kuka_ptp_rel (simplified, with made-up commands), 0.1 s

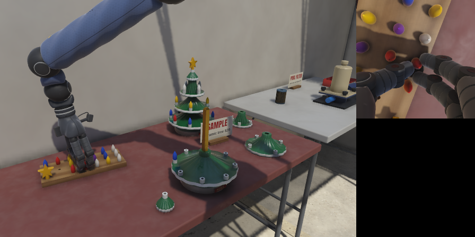R joints 82 28 -122 49 -66 21 -37, 891 -431 782, -18 -1 -98, -87 47 15, 2, tips 0 -14 175, 15 15 178, -15 6 176. Torso joints 838. Base. Camera 337 239 1268, 28 -89 -37, -95 -30 0

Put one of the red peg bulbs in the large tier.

PTP_REL {A1 1.00, A2 0.83, A3 0.38, A4 1.84, A5 -0.66, A6 -0.55, A7 0.54}
GRIP(0.0)
SET_thumb({thumb_x 0.0, thumb_y 1.1, thumb_z -0.4})
SET_index({index_x 0.0, index_y -1.6, index_z -1.3})
SET_middle({middle_x 0.0, middle_y -1.2, middle_z 0.1})
